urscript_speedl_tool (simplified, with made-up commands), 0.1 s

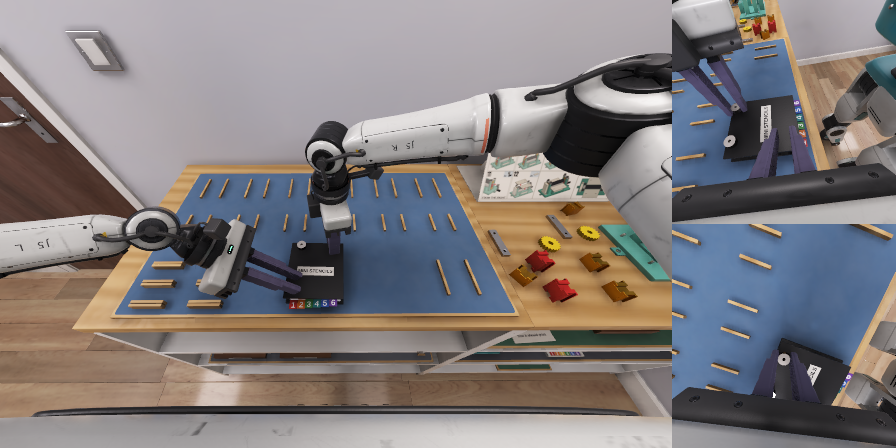R -7 445 309, 1 100 1, 20 1 -98, 21. L -89 444 211, 71 71 0, -1 0 -100, 20. Base. Head 0 50. Camera 1354, 0 77 64, 100 0 0

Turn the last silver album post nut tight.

right: speedl(in_tool([0.000, 0.000, 0.000, 0.00, 0.03, 0.27]), a=5)
right: rq_move(184)
left: speedl(in_tool([0.000, 0.000, 0.000, 0.00, 0.00, 0.00]), a=5)
left: rq_move(215)
set_base([0.000, 0.000, 0.00])
set_head([0.00, 0.00])
